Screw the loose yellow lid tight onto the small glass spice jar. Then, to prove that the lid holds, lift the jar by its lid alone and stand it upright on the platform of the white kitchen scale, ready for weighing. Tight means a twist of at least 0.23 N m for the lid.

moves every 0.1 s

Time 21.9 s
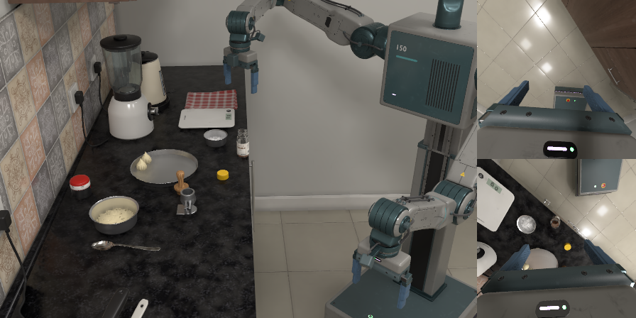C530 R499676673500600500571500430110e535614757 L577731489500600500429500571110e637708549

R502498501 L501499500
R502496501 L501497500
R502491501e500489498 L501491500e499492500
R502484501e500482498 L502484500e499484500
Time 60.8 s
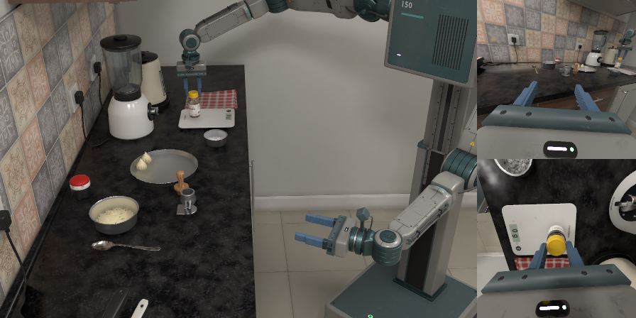C530 R452712746500600500400500494038e535622761 L536715535409500542542500591076e651697572

R507506501
R505504501
hold
R503499500
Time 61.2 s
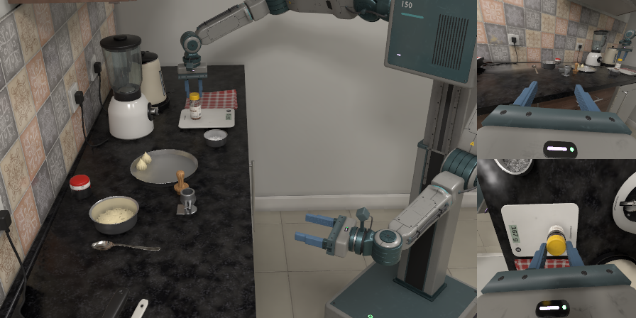C530 R453714746500600500400500494038e536623762 L536715535409500542542500591076e651697572

hold
hold
hold
R503499500500500500532
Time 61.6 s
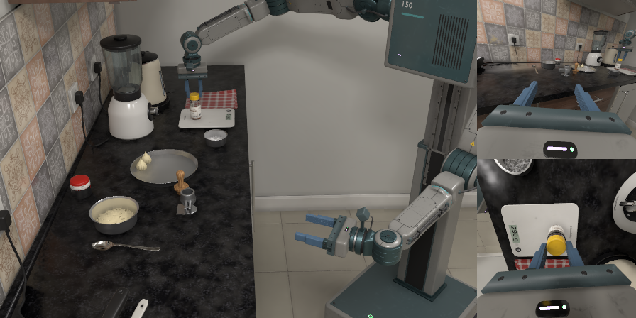C530 R453714746500600500400500494038e536624762 L536715535409500542542500591076e651697572

hold
hold
hold
hold
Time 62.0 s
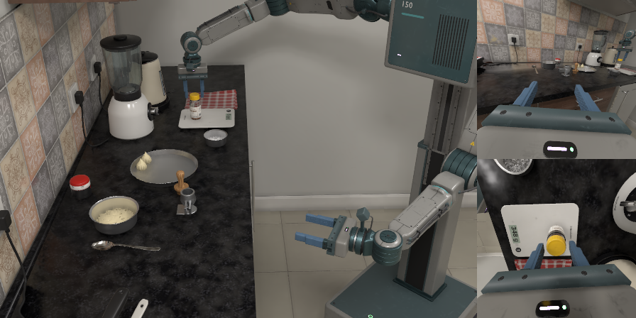C530 R453714746500600500400500494061e536624762 L536715535409500542542500591076e651697572

hold
hold
hold
hold
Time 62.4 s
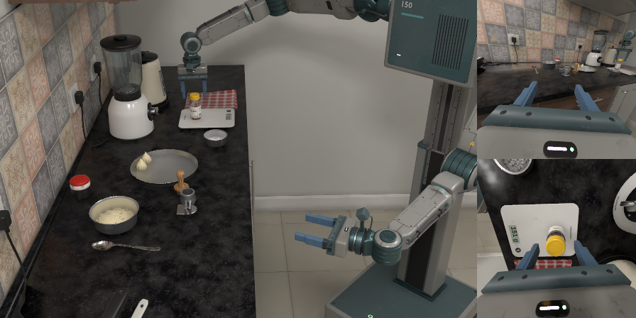C530 R453714746500600500400500494070e536625762 L536715535409500542542500591076e651697572

hold
hold
hold
hold
R502495499
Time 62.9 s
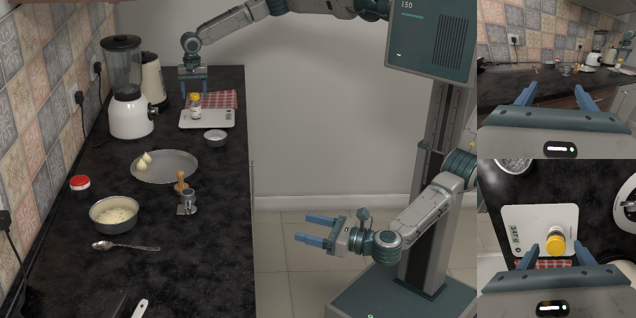C530 R453714746500600500400500494070e536625762 L536715535409500542542500591076e651697572

R501492496
R498486490
R496481483
R495476474
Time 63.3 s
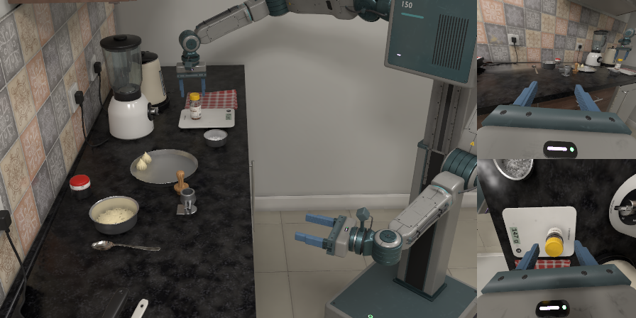C530 R452711743500600500400500494070e535625761 L536715535409500542542500591076e651697572

R495474466
R496473459
R497473455
R498474456
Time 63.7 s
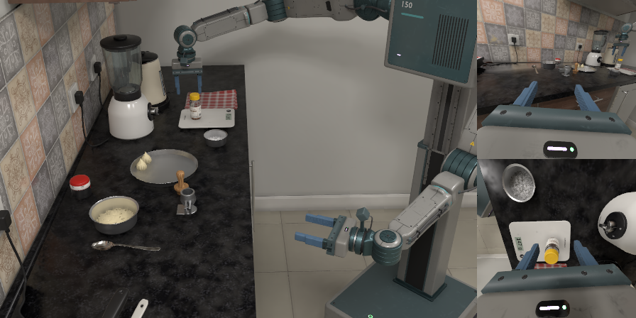C530 R449703730500600500400501494070e534631758 L536715535409500542542500591076e651697572

R499477461
R499483469
R500488479
R501492488
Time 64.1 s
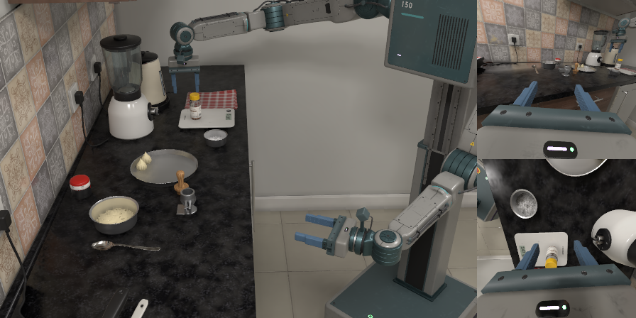C530 R448697719500600500400500494070e532639753 L536715535409500542542500591076e651697572

hold
hold
hold
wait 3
R502499501
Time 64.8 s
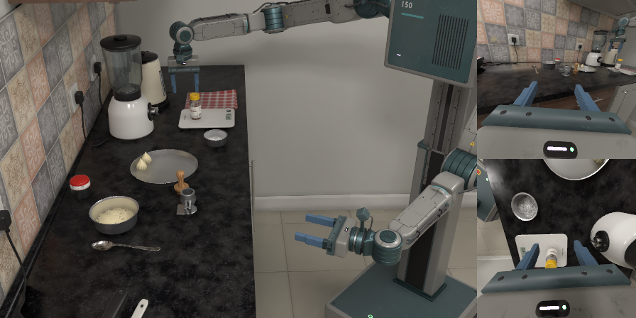C530 R448696717500600500400500494070e532640752 L536715535409500542542500591076e651697572

hold
R502499501
hold
hold
hold
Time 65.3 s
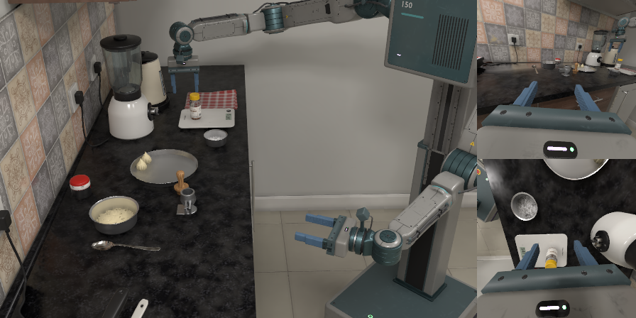C530 R448697718500600500400500494070e532640752 L536715535409500542542500591076e651697572

hold
hold
hold
hold
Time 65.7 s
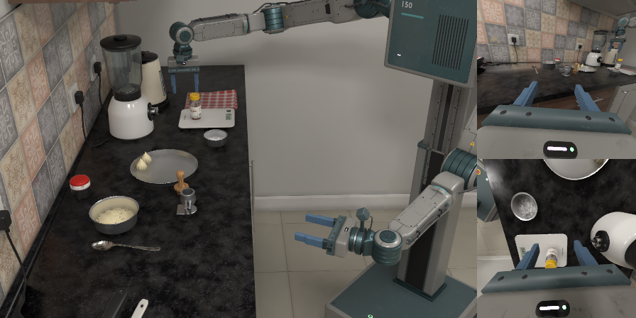C530 R448697718500600500400500494070e532640752 L536715535409500542542500591076e651697572

done
